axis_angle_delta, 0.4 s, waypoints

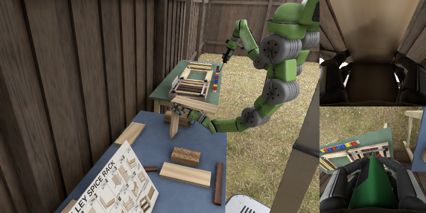R 578 -417 427, 34 -14 -93, -17 96 -21, 18, tips 18 -17 145, 18 17 145, -18 18 146, -18 -18 145. L 568 172 236, 90 23 38, -25 97 0, 93, tips 18 54 147, 18 -55 147, -18 -55 147, -18 54 147. Base. Camera -143 1146 790, 60 -67 -43, -74 -67 3

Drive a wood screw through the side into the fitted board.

right position: 4.1 15.7 -0.6; rotation: -0.09 -0.20 0.98 8.4; gripper: 0.3; thumb: -0.2 2.9 -1.6; index: 0.4 -4.2 -2.9; middle: 0.5 -4.2 -2.6; ring: 0.5 4.1 -2.5
left position: 0.0 0.1 -0.1; rotation: -0.37 0.93 -0.03 0.5; gripper: 7.8; thumb: 0.0 -4.7 -1.0; index: 0.0 6.7 -2.1; middle: 0.0 6.8 -2.2; ring: 0.0 -6.7 -2.2
base: 0.0 0.0 0.0
